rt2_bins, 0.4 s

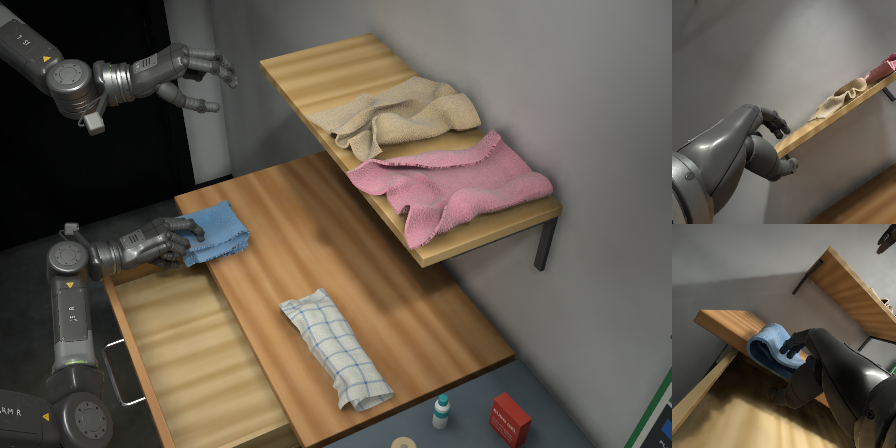R 533 118 781, 67 4 -74, 74 4 67, 58, tips 15 11 124, 24 84 126, 6 84 125, -10 40 67, -22 39 60. L 630 76 1126, 79 -21 -57, -55 15 -82, 40, tips 15 -19 124, 24 -75 125, 6 -75 125, -10 -40 66, -21 -39 59. Base. Camera 348 -911 1771, 32 66 -68, 89 -45 -1

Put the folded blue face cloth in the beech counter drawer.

0 131 128 132 128 128 128 133 128 131 128 128 125 128 128 127 128 128 128 128 128 128 128 128 128 128 128 128 128 148 128 128 128 128 128 128 128 128 128 128 128 128 128 128 128 128 128 128
